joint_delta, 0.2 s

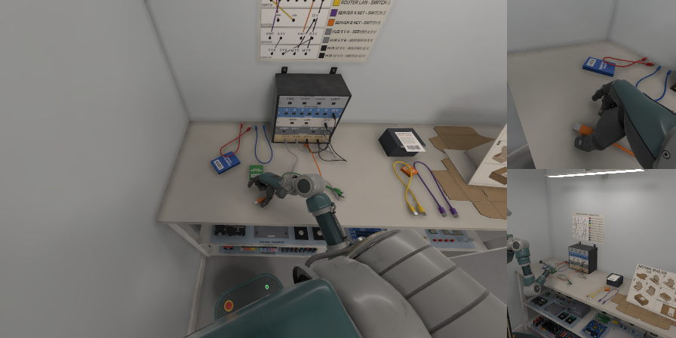R joints -16 16 12 119 55 -67 -8, 405 -158 20, 1 50 -86, 98 18 12, 52, tips 16 1 124, 15 93 125, 6 44 75, -10 40 66, -21 39 60. Torso joints 722. Base. Camera 118 -30 633, 53 -21 -82, -37 -93 0

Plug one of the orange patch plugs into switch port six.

R477500509513509507490501t499499500i500500500m500500500r500500500l500500500
